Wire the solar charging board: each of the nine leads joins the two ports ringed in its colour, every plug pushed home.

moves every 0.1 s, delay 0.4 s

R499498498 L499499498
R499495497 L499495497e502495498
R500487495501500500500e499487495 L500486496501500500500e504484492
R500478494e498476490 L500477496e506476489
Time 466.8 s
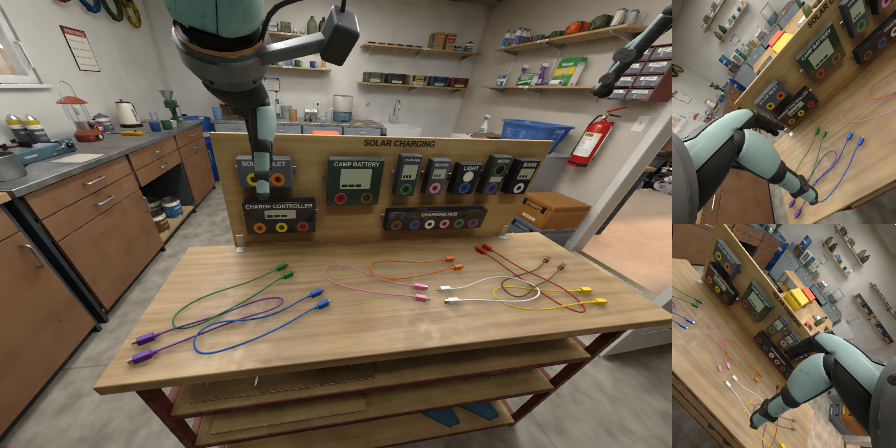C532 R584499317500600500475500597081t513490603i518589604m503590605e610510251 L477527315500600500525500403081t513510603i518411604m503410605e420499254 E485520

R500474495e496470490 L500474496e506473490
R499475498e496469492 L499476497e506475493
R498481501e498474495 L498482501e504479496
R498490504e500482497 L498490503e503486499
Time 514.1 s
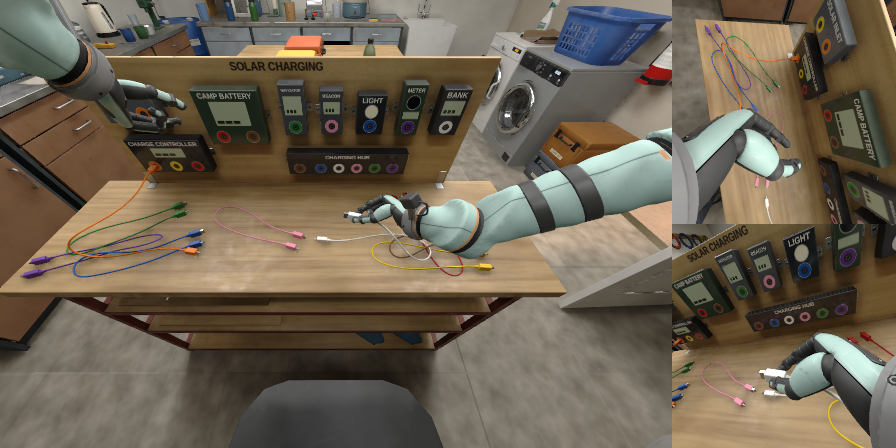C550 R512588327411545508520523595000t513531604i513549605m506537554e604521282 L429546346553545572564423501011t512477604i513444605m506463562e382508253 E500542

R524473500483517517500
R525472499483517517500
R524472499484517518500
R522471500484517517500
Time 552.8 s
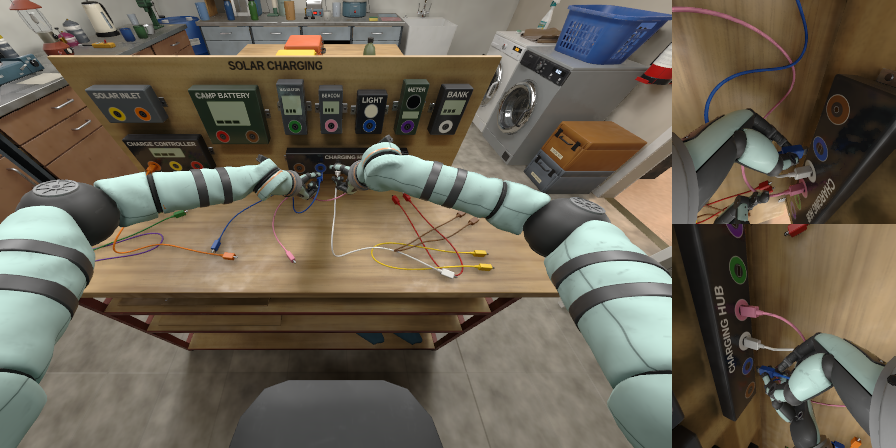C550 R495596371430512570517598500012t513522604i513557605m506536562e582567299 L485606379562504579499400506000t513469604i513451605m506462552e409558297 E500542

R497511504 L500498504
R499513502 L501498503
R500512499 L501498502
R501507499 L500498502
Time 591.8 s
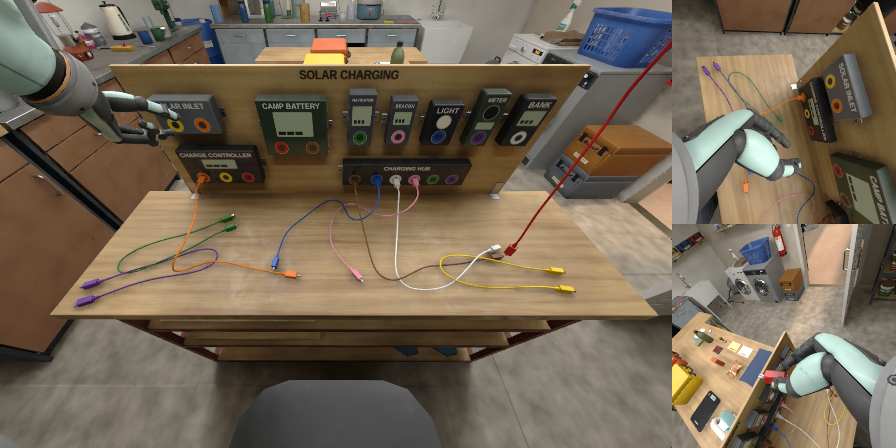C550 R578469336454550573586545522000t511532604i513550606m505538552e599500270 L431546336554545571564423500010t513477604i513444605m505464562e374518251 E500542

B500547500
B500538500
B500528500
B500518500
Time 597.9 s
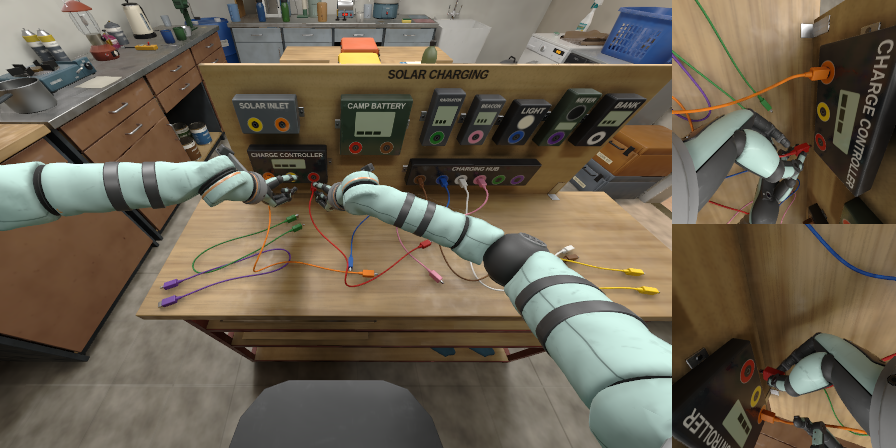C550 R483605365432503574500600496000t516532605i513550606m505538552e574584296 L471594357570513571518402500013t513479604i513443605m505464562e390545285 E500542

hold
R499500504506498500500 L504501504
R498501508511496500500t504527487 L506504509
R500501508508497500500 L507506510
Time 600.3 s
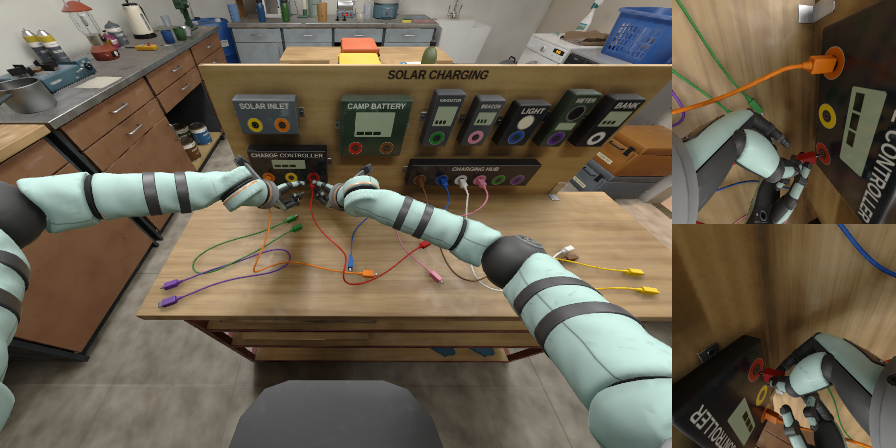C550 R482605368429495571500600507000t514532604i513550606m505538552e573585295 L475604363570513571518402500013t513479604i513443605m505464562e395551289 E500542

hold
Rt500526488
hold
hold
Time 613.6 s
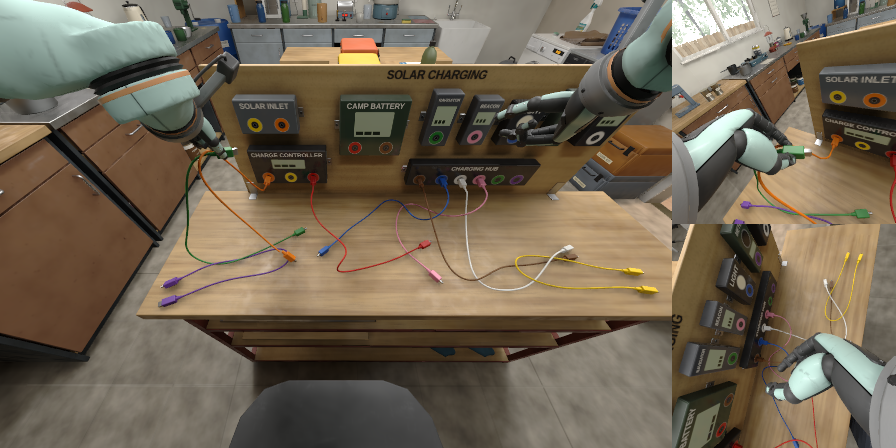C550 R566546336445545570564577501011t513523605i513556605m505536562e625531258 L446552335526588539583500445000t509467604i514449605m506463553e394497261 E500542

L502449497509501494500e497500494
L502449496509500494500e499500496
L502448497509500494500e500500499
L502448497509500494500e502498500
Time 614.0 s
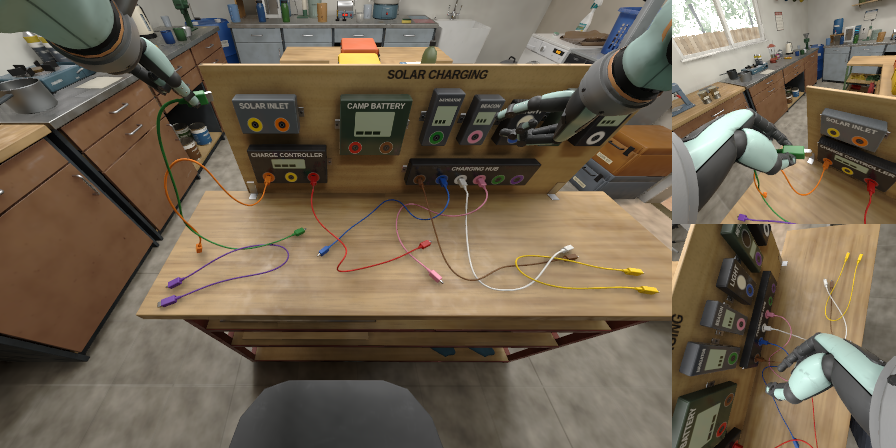C550 R566546336445545570564577501011t513523605i513556605m505536562e625530258 L446532334533580549583499444000t509467604i514449605m506463553e391497255 E500542

L502448496510500494500
L503447496510500494500
L503448496509500494500e507495504
L502448497509501494500
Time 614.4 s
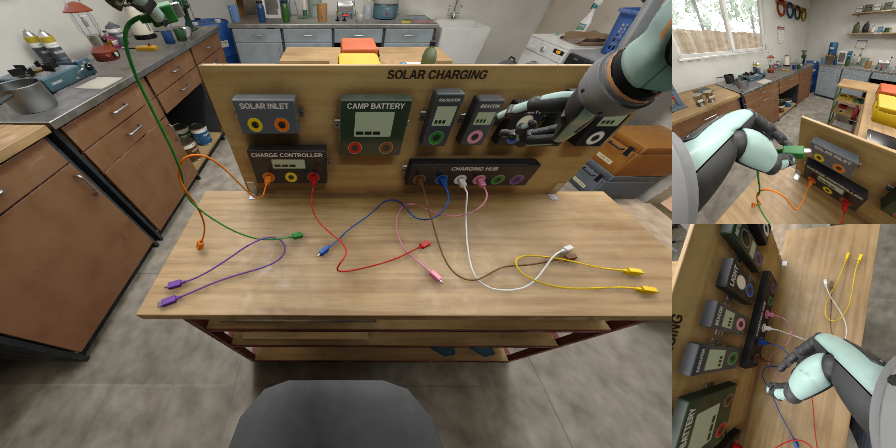C550 R566546336445545570564577500011t513523605i513556605m505536562e624530258 L447509333541570559583499444000t509467604i514449605m506463553e389497253 E500542

L502449498510501494500
L502449497510500494500
L502453496509500494500
L502460496508500495500
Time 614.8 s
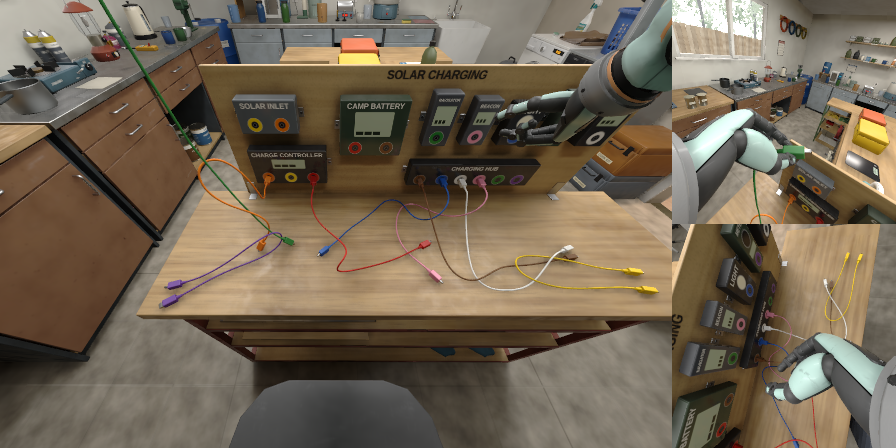C550 R566546336445545571564577501011t513523605i513556605m505536562e624530258 L449483332547556568582499443000t509467604i514449605m506463553e393494253 E500542

L501476497505500497500
L500491499
hold
hold
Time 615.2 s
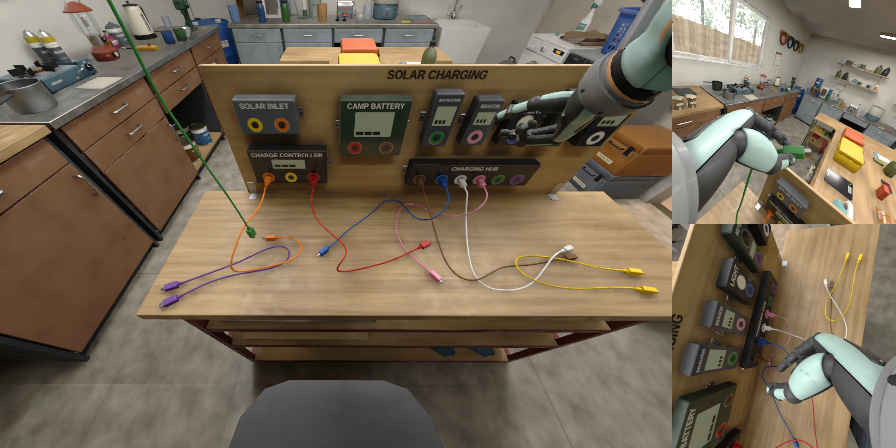C550 R566546336445545570564577500011t513523605i513556605m505536562e624530258 L450464332552544573582499443000t509467604i514449605m506463553e397490253 E500542

hold
hold
hold
hold
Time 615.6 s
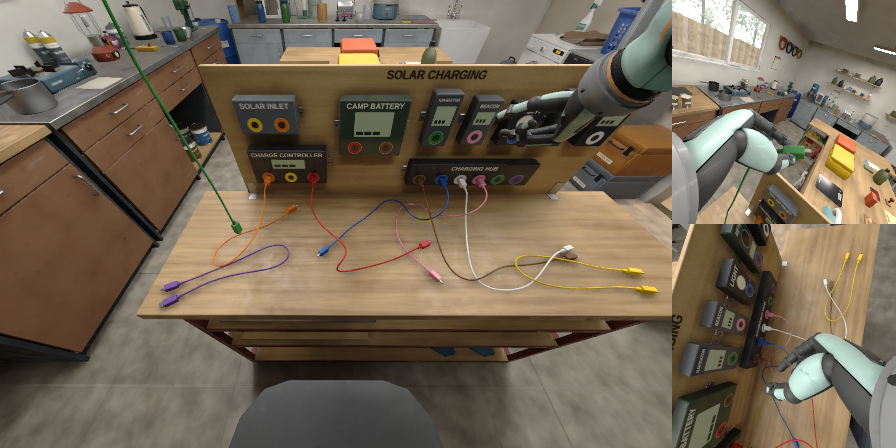C550 R566546336445545570564577500011t513523605i513556605m505536562e624530258 L450458332553539575582500443000t509467604i514449605m506463553e399489253 E500542

hold
hold
hold
hold
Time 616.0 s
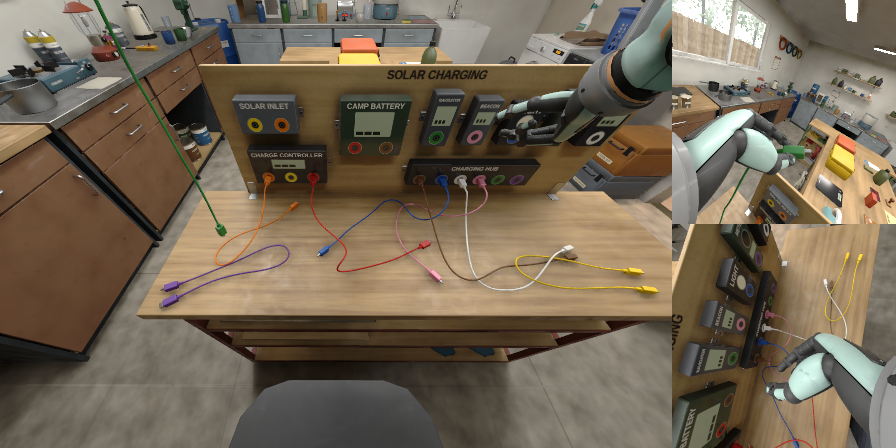C550 R566546336445545570564577500011t513523605i513556605m505536562e624530258 L450458332553539575582500443000t509467604i514449605m506463553e399489253 E500542

hold
hold
hold
hold
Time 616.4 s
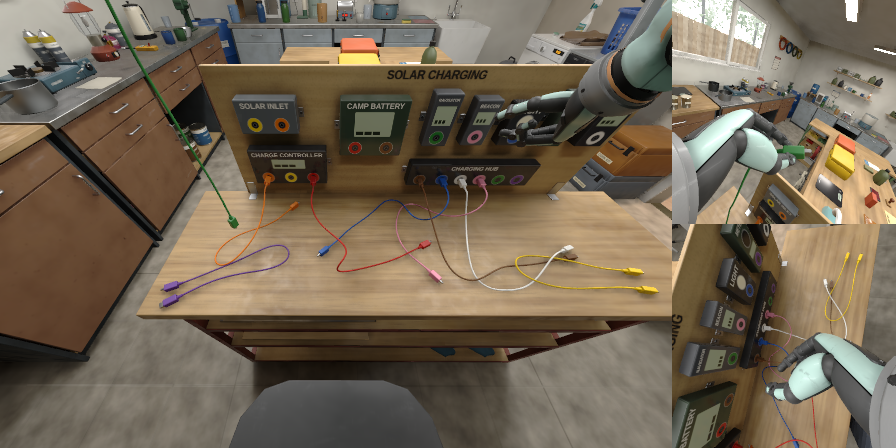C550 R566546336445545570564577500011t513523605i513556605m505536562e624530258 L450458332553539575582500443000t509467604i514449605m506463553e399489253 E500542

hold
hold
hold
hold
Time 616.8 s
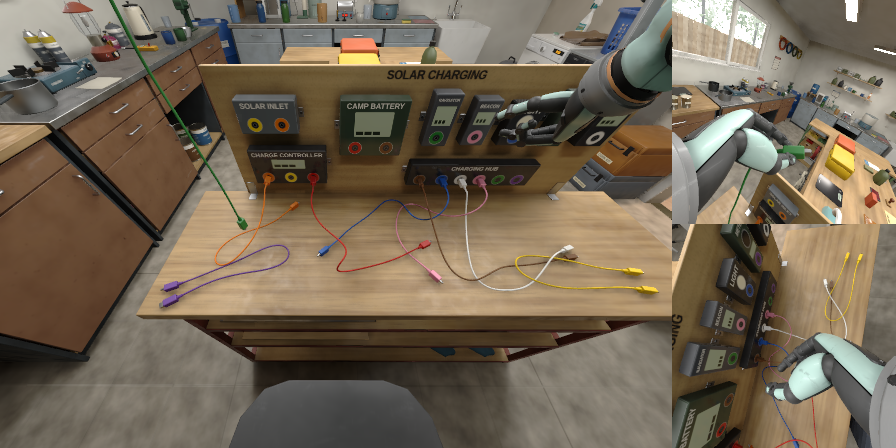C550 R566546336445545570564577500011t513523605i513556605m505536562e624530258 L450458332553539575582500443000t509467604i514449605m506463553e399489253 E500542

hold
hold
hold
hold
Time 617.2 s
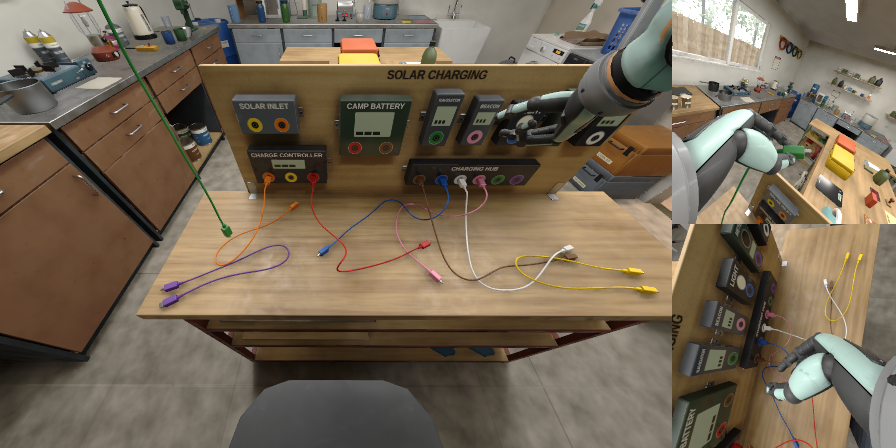C550 R566546336445545570564577500011t513523605i513556605m505536562e624530258 L450458332553539575582500443000t509467604i514449605m506463553e399489253 E500542

hold
hold
hold
hold
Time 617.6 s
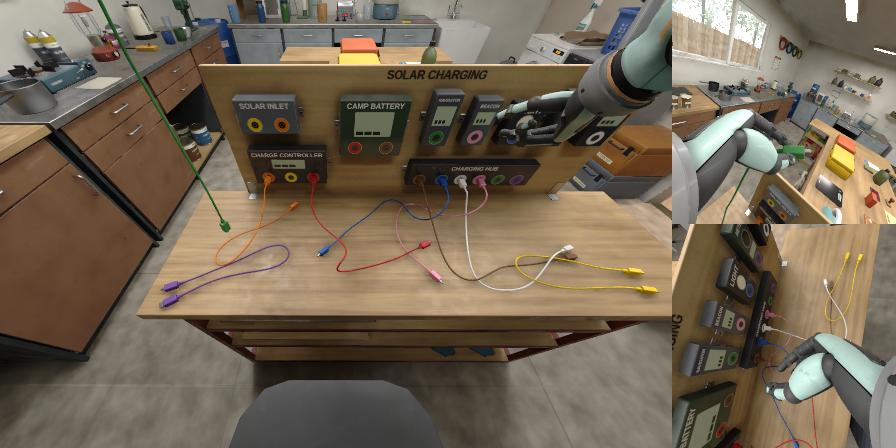C550 R566546336445545570564577500011t513523605i513556605m505536562e624530258 L450458332553539575582500443000t509467604i514449605m506463553e399489253 E500542

hold
hold
hold
hold
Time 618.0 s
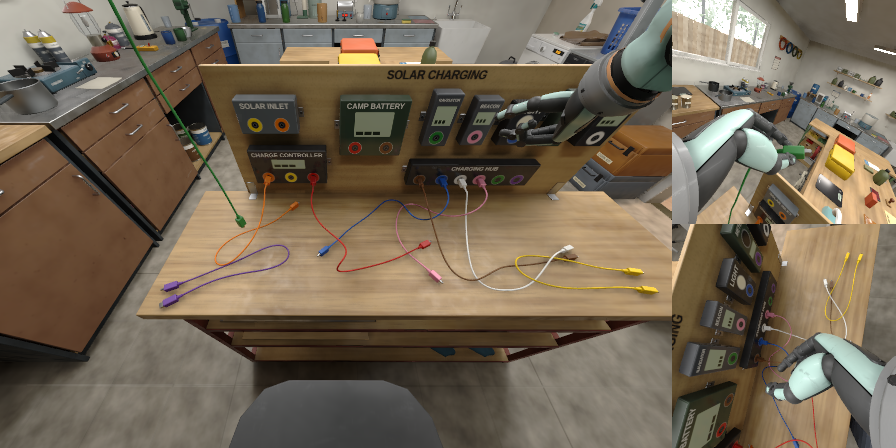C550 R566546336445545570564577500011t513523605i513556605m505536562e624530258 L450458332553539575582500443000t509467604i514449605m506463553e399489253 E500542

hold
hold
hold
hold
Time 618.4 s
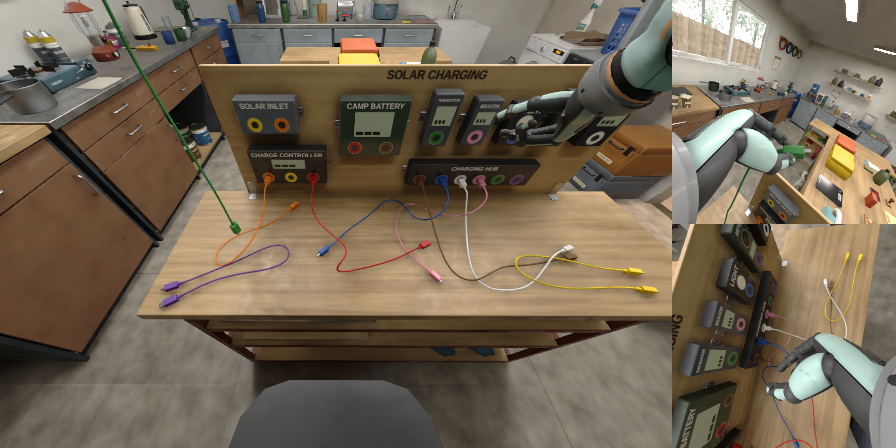C550 R566546336445545570564577500011t513523605i513556605m505536562e624530258 L450458332553539575582500443000t509467604i514449605m506463553e399489253 E500542

hold
hold
hold
hold
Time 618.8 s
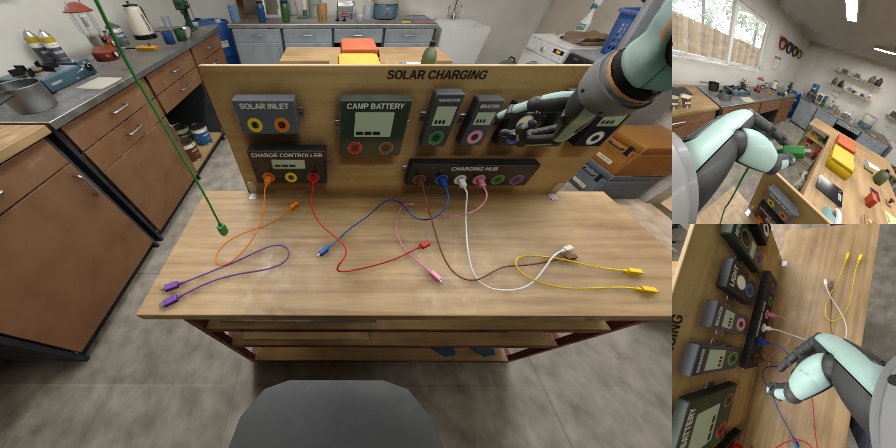C550 R566546336445545570564577500011t513523605i513556605m505536562e624530258 L450458332553539575582500443000t509467604i514449605m506463553e399489253 E500542

B500499500
B500494500
B500484500
B500474500
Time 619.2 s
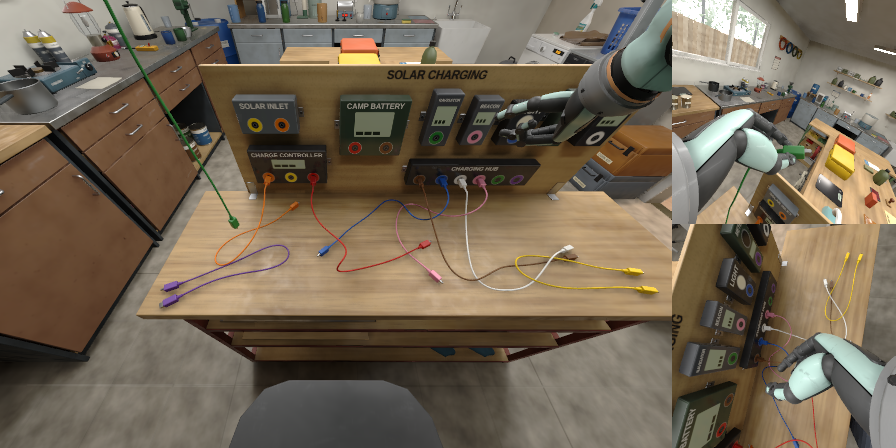C550 R566546336445545570564577500011t513523605i513556605m505536562e624530258 L450458332553539575582500443000t509467604i514449605m506463553e399489253 E500542

B500465500
B499456500
B499449500
B500443500
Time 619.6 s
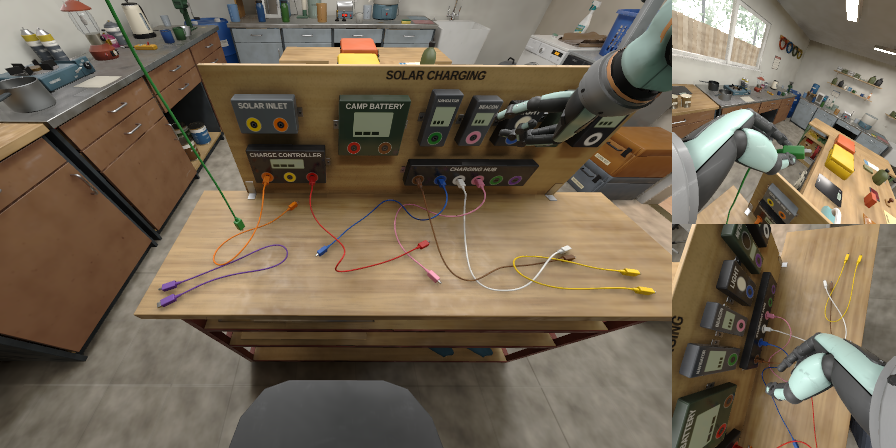C550 R566545336446546570565576500011t513523605i513556605m505536562e629530258 L450459332553539575582499443000t509467604i514449605m506463553e403489253 E500542

B500438501
B499435501
B499433500
B499432500
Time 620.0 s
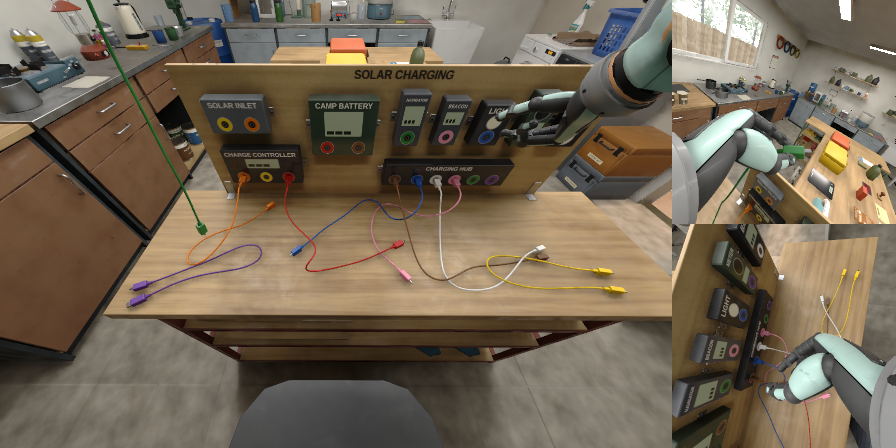C550 R566546336445545571564577500011t513523605i513556605m505536562e625530257 L451458332553539575582500443000t509467604i514449605m506463553e399489253 E500542

B499433500
B499436500
B500441500
B500446500
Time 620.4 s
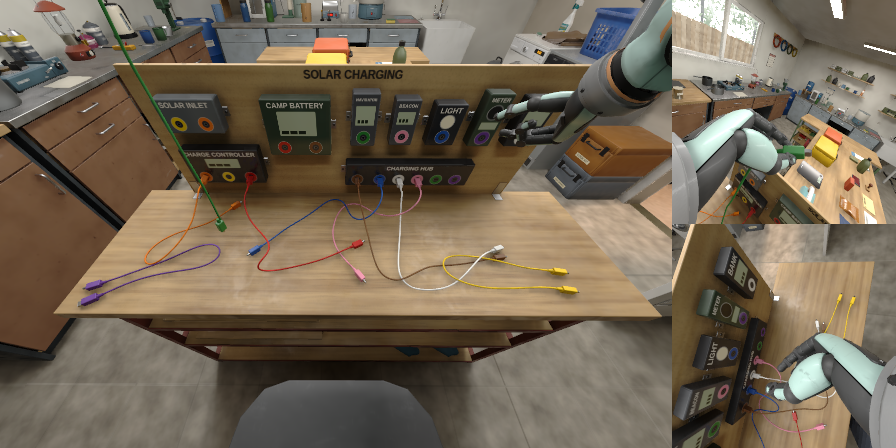C550 R566546336445545570564577500011t513523605i513556605m505536562e625530258 L450458332553539575582500443000t509467604i514449605m506463553e399489253 E500542

B500452500
B499460501
B499469501
B500478500
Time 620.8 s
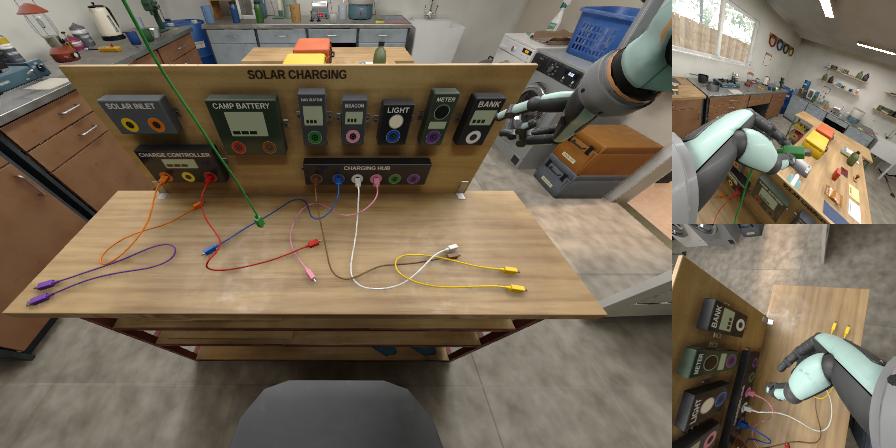C550 R565546336445545570564577501011t513523605i513556605m505536562e626531258 L450458332553539575582500443000t509467604i514449605m506463553e400489253 E500542

B500488499
hold
hold
L496499498
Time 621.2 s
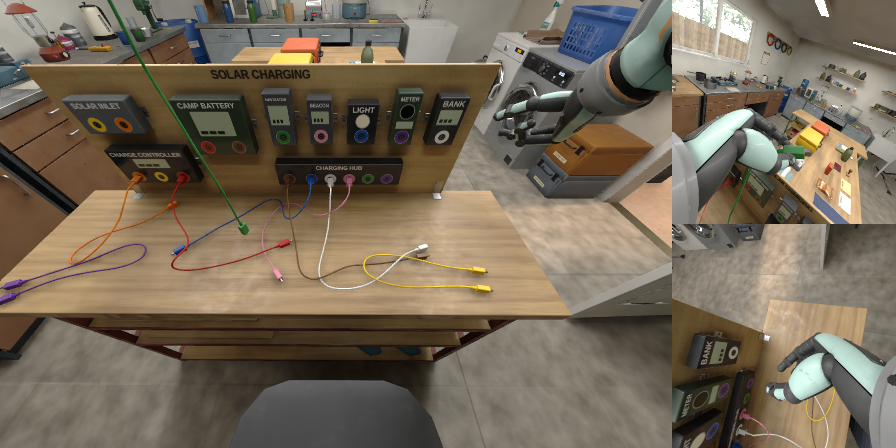C550 R565546336445545570564577501011t513523605i513556605m505536562e624530258 L450458332553539575582500443000t509467604i514449605m506463553e397489253 E500542

hold
hold
hold
hold
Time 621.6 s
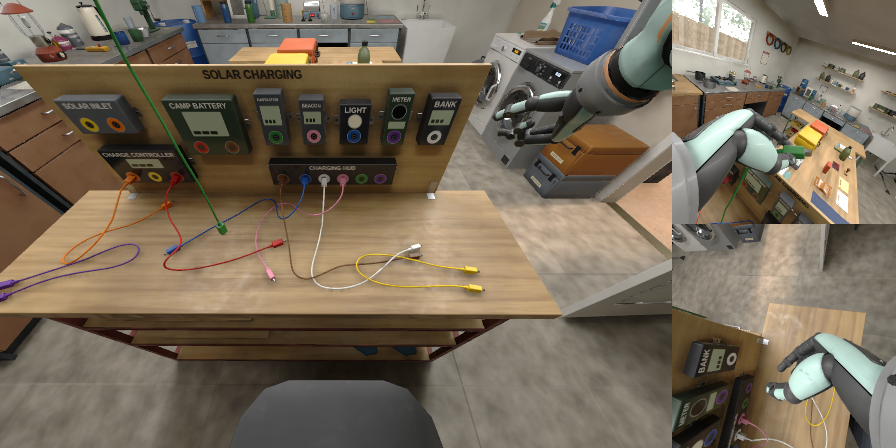C550 R565546336445545570564577501011t513523605i513556605m505536562e624530258 L449458332553539575582500443000t509467604i514449605m506463553e399489253 E500542

hold
hold
Rt500499500i500501500 L501521500496499494500
L505544501493497489500
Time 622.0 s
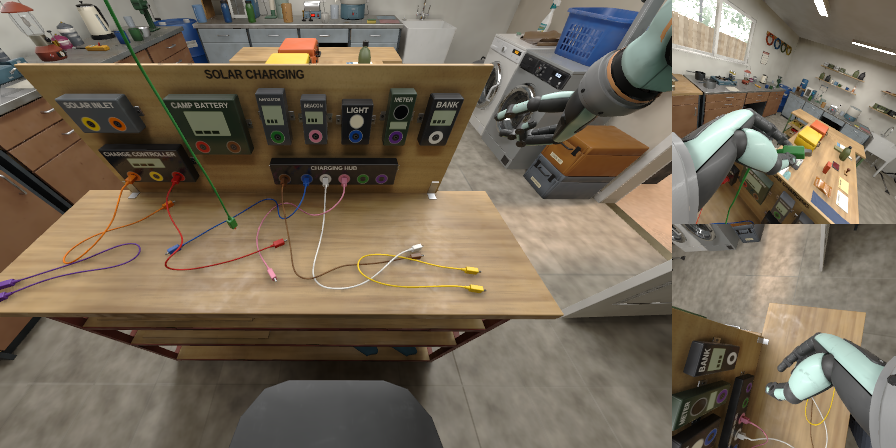C550 R566546336445545570564577500011t513523605i513556605m505536562e624530258 L450458331553539575582500443000t509467604i514449605m506463553e398489253 E500542

L506552502491496487500
L506552503491497487500
L509552504491497487500
L513551504490497486500
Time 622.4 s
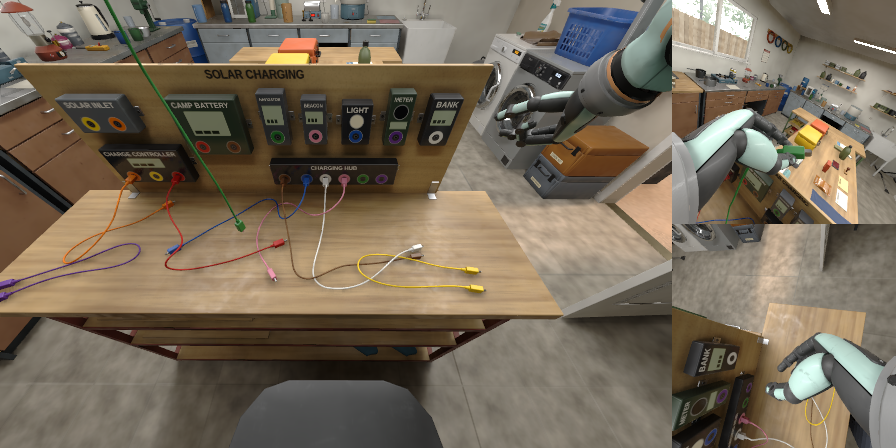C550 R566546336445545570564577501011t513522605i513556605m505536562e624531258 L451465332554539575582493444000t509467604i514449605m506463553e396492254 E500542

L517548505489496485500
L522546507489496484500
L525544508489496484500
L527544508489496484500
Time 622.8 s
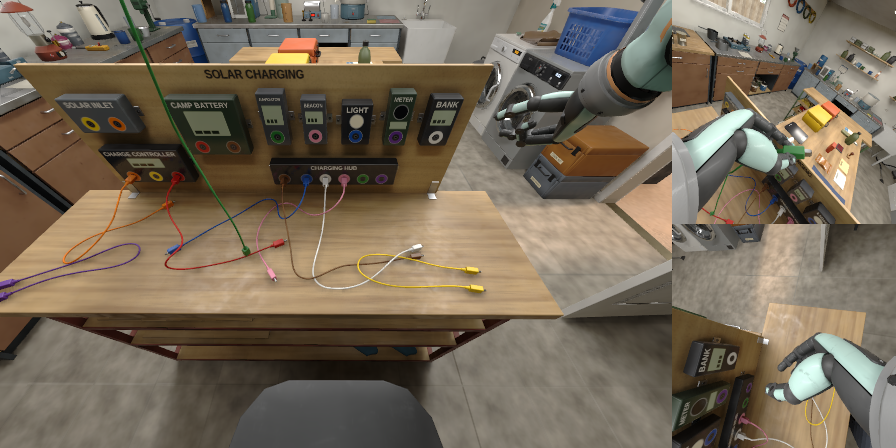C550 R566546336445545570564577500012t513522605i513557605m505536562e625530258 L455489334558537573581469451000t509467604i514449605m506463553e391498258 E500542

L527544508489496484500e510510523
L526544508489497484500
L526543508489497484500
L526543508489496484500
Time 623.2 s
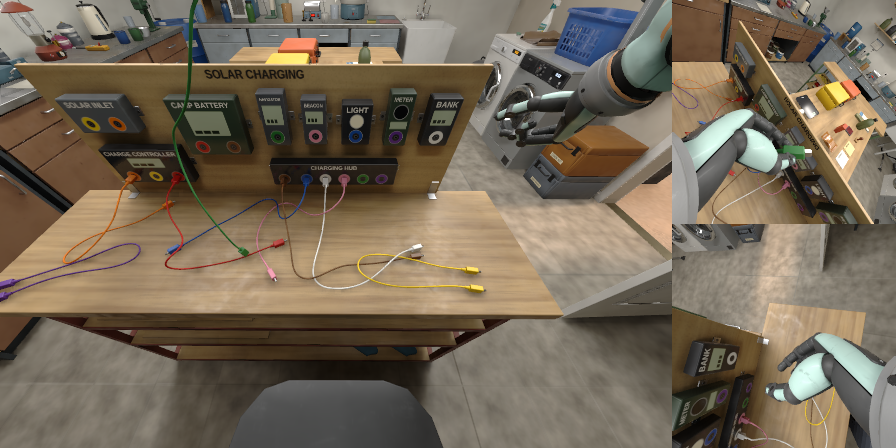C550 R566546336445545570564577500012t513522605i513557605m505536562e624530258 L464507337562534571575446461000t509467604i514449605m506463553e393501265 E500542

L526544508489496484500
L526544508490496483500
L526544508490496484500
R497501500500500501500 L526544508490496484500
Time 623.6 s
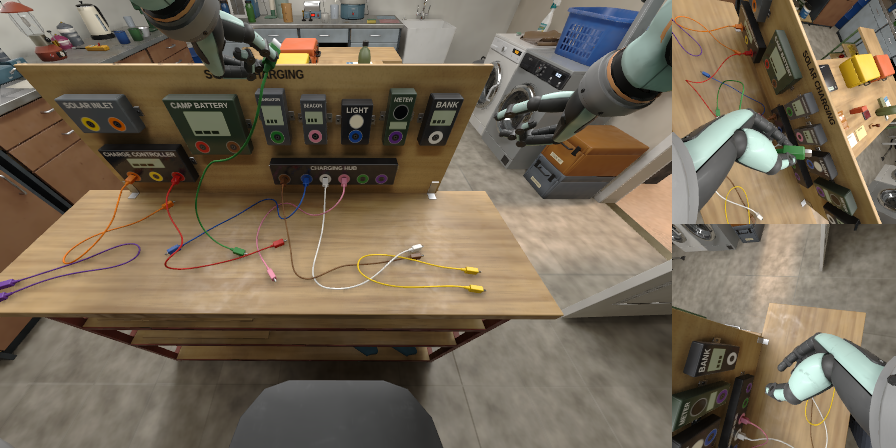C550 R566546336445545570564577500012t513522605i513557605m505536562e624530258 L476527341566530569560424476000t509467604i514449605m506463553e397507276 E500542

R486516506500500505500 L526544508490496484500
R475533513500500510500 L526544509489496484500
R470540517500500512500 L526544509489496483500
R469540518501500512500 L526545509490496483500e514541515
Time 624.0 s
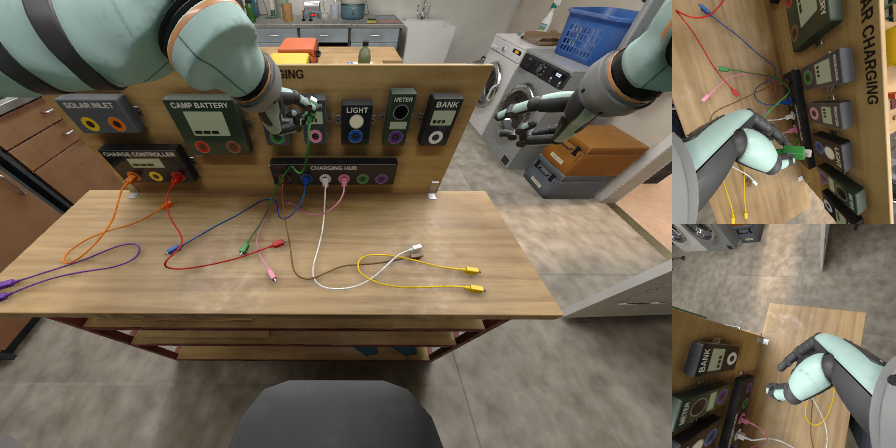C550 R565546336445545570564577500012t513522605i513557605m505536562e624531258 L490549346568524569538408495000t509467604i514449605m506463553e403522289 E500542

R468540517501500512500 L526544508490496484500
R468541516500500513500 L525543508490496484500
R468541516500500513500 L524544510491496484500
R468541516501500512500 L521545512491497486500
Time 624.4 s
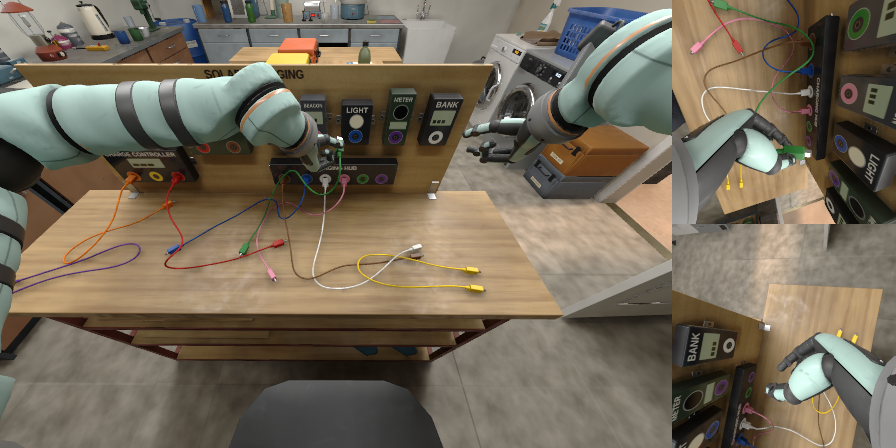C550 R556558341440539570554584500012t513522605i513557605m505536562e623537264 L500567350569519570517402510000t509467604i514449605m506463553e408535296 E500542

R469541517501500512500 L513543518495498491500
R471539516500501512500 L505539522
R476530512500501510500 L500528520
R483521508501500508500 L499516517
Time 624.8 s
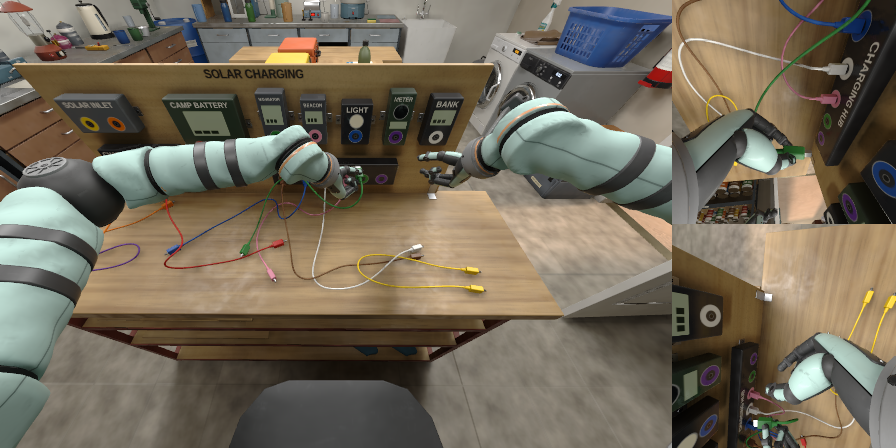C550 R542576349434527570537593500012t513522605i513557605m505536562e618551274 L512587354568513572492404526000t509467604i514449605m506463553e415555300 E500542

R490513504 L499507511
R494506501500500501500 L499503505
R497501500
hold
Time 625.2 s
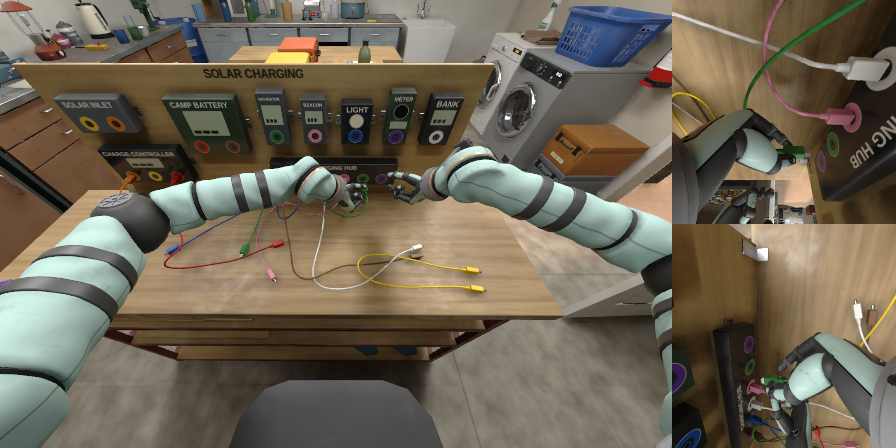C550 R530592356431515571521598500012t513522605i513557605m505536562e611567280 L516604363568512572483406531000t509467604i514449605m506463553e422568300 E500542

hold
L499498501495505499500
L498498503491510498500
L499498504490512497500
